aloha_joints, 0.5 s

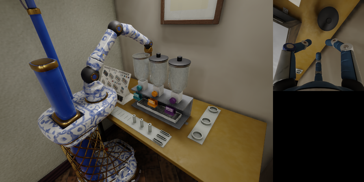R joints 7 40 -4 84 5 55 -9, 590 -91 212, 2 2 -100, 100 -8 2, 45, tips 0 -30 147, 26 15 146, -26 15 147. Torso joints 579. Base. Camera -364 -742 716, 65 56 -52, 61 -78 -8
[0.129, 0.696, -0.077, 1.471, 0.085, 0.957, -0.160, 0.31, 0.000, -0.030, 0.147, 0.026, 0.015, 0.146, -0.026, 0.015, 0.147, 0.579, 0.000, 0.000, 0.000]

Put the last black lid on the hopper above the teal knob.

[0.023, 0.928, -0.072, 1.397, 0.083, 0.810, -0.047, 0.31, 0.000, -0.030, 0.147, 0.026, 0.015, 0.146, -0.025, 0.015, 0.147, 0.579, 0.000, 0.000, 0.000]
